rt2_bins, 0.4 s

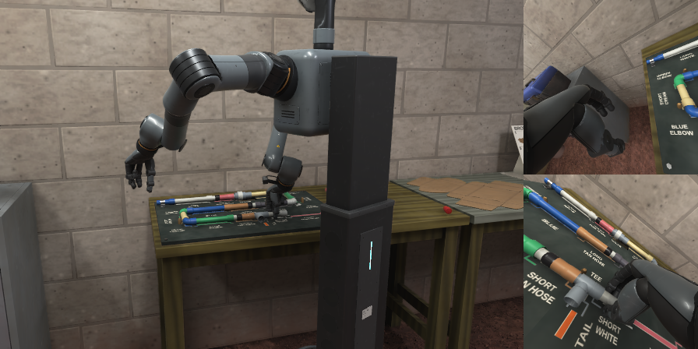R 271 6 29, 3 5 -100, 93 -38 0, 17, tips 12 28 123, 25 62 125, 6 61 125, -14 43 56. L 384 454 185, 0 1 -100, -99 -14 0, 56, tips 16 -11 123, 27 -83 124, 6 -83 124, -13 -40 67. Base. Camera -919 1021 543, 76 -61 -23, -63 -78 0

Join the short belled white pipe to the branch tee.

0 128 125 138 128 128 124 159 130 118 128 129 138 128 128 139 128 128 126 132 128 128 128 128 128 128 105 128 128 128 128 128 128 128 128 128 128 128 128 128 128 128
